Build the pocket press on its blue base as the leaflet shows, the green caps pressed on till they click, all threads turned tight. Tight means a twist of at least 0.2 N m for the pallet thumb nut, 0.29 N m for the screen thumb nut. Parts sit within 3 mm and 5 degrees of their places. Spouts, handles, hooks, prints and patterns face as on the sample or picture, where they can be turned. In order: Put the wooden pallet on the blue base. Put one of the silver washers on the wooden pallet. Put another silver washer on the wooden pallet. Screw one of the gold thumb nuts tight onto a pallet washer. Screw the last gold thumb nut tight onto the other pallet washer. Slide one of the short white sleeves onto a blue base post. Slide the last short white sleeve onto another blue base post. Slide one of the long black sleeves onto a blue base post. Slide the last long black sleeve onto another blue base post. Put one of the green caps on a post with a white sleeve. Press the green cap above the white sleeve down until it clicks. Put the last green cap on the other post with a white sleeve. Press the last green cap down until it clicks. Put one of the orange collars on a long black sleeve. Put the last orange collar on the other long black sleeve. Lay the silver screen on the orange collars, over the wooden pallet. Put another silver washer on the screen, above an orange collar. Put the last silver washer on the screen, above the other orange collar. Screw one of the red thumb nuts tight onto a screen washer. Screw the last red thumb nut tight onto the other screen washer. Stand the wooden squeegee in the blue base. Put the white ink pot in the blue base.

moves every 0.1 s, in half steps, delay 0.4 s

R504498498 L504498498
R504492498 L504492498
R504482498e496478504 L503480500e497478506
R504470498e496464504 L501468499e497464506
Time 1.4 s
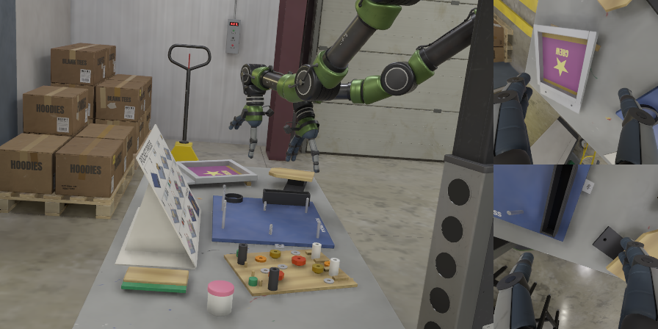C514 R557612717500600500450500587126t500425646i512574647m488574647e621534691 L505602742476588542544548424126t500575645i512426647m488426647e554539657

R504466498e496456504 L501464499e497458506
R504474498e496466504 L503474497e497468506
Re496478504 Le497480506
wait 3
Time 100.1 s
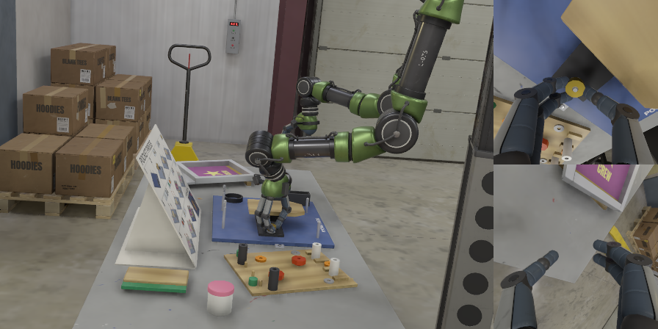C514 R551611775462586533435449557052t500465645i512534646m488534647e627556710 L529637626500600500577500564014t500517643i512482646m488490645e596558595

L497492506t500502500i500498500m500498500
L497490506t500503500i500498500m500498500
L496482504t500503500i500498500m500498499
L496464504500500503500t500502500
L497446503500500506500t500499500
L501428501500500511500
L504416498499500516500t500500501m500496501
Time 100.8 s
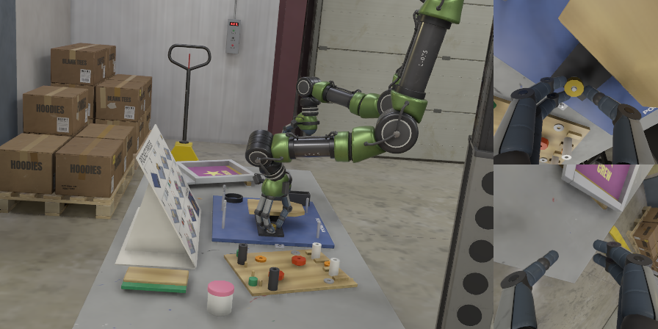C514 R551611775462586533435449557052t500465645i512534646m488534647e627556710 L529636627500600500577500564021t500520644i512478647m488485646e596558595

L506408497500500520500t500502501i500499500m500494501
L504410496500500520500t500503501m500494501
L503424497500500517500t500503501m500496501
L501442499500500511500
L501464499
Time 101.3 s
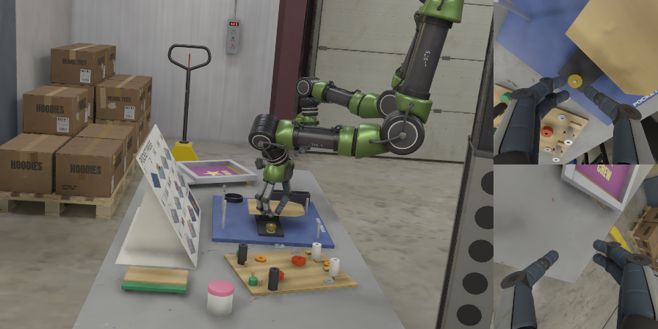C514 R551611776462586533435449557052t500465645i512534646m488534647e627556710 L528624628494600500577504564024t500521644i512478647m488483646e600558594

Lm500499500
hold
hold
hold
hold
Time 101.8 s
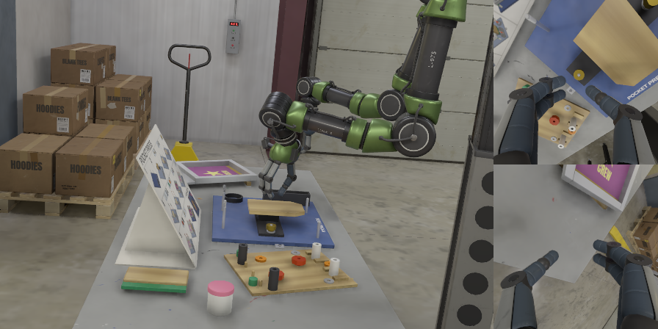C514 R551611776462586533435449557052t500465645i512534646m488534647e627556710 L529612627485599501576511564030t500524645i512477647m488478647e606559592

B503496503
B509488508
B516479514
B522470520
B528463525
B534456529
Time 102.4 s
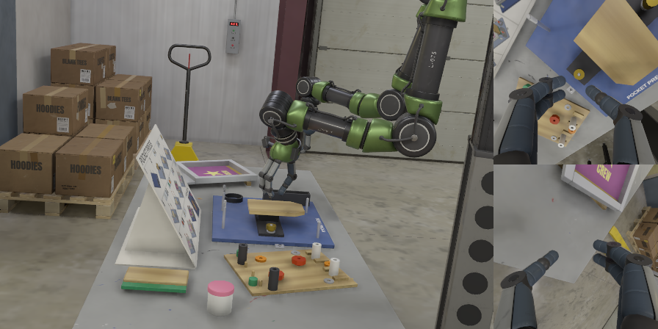C514 R551611776462586533435449556052t500465645i512534646m488534647e626556711 L529611627485599501576511564030t500524645i512477647m488477647e607559592

B538451533
B540448536
B542446538
B543445538
B543445538
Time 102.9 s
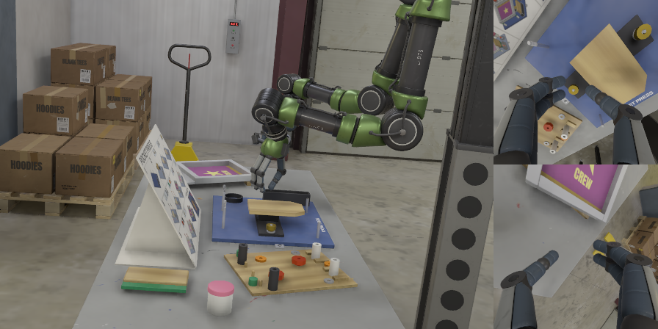C514 R531611789459586530430449551052t500465645i512534646m488534647e613556728 L521611639485599500570511570030t500524645i512477647m488477647e603559609

B541447536
B539450534
B535455531
B531460528
B525467523
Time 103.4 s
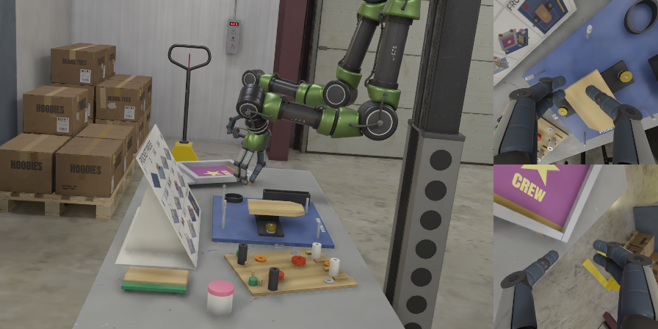C514 R497611805455586524424449541052t500465645i512534646m488534647e588556756 L509611655485599497560511579030t500524645i512477647m488477647e594559636

B519475517
B512484511
B506492505
hold
hold
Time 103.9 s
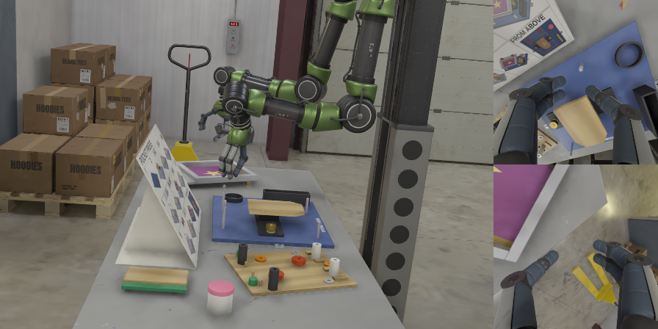C514 R471612815453586519420450533052t500465645i512534646m488534647e565556775 L497611667486599496552511585030t500524645i512477647m488477647e584559657

hold
hold
L497500503
hold
hold
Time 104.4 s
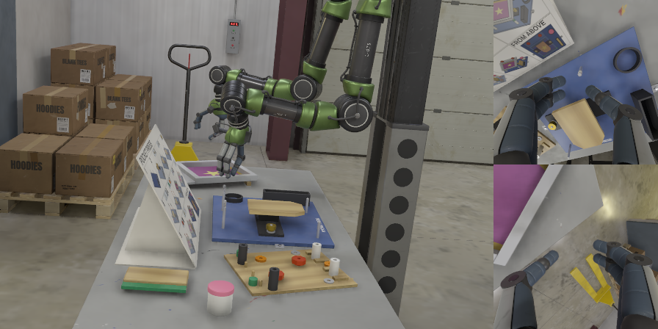C514 R468611815453586519420449532052t500465645i512534646m488534647e561557779 L496611667486599496551511586030t500524645i512477647m488477647e582559661

hold
hold
hold
hold
hold
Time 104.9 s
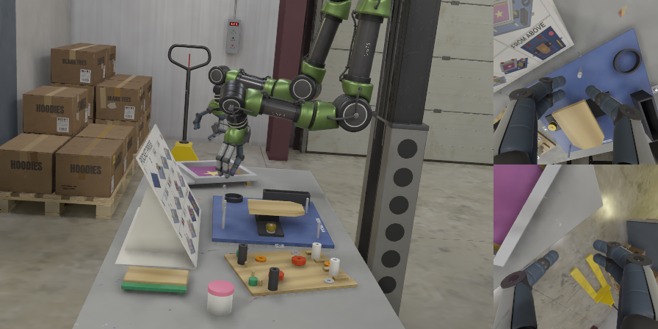C514 R467611815453586519420449532052t500465645i512534646m488534647e560556779 L496611668486599496551511585030t500524645i512477647m488477647e581559661

L508502486500506508500t500503500i500498500m500497500
L518504467499514516500t500511500i500490500m500490500
L532512434495526528500t500510500
L545516404489538534500
L557520383482546533500
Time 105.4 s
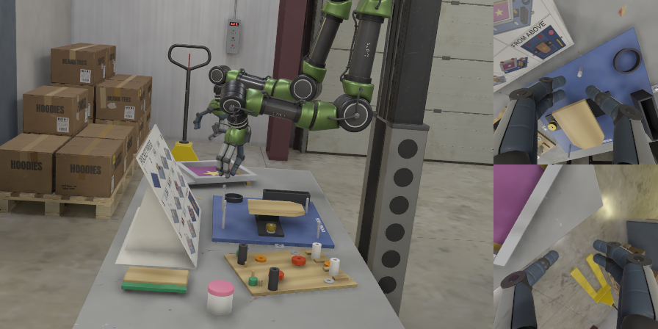C514 R468611815453586519420449532052t500465645i512534646m488534647e560556779 L496611668486599496551511585030t500524645i512477647m488477647e581559661

L564522373475552529500
L571524371468554519500
L573524371463554509500
L579524374460552498500
L585524379457552490500
